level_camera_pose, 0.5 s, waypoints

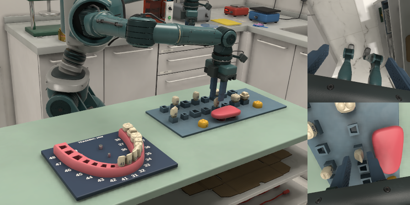R 247 493 1246, 0 100 0, 56 0 -83, 31. L 180 400 1740, 0 100 0, 7 0 -100, 110. Base. Camera 560, 2 39 92, 100 -5 0
R562623561500600500556500417031 L545600685500600500507500400110 B500500500

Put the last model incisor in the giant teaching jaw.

R562628561500600500556500417031
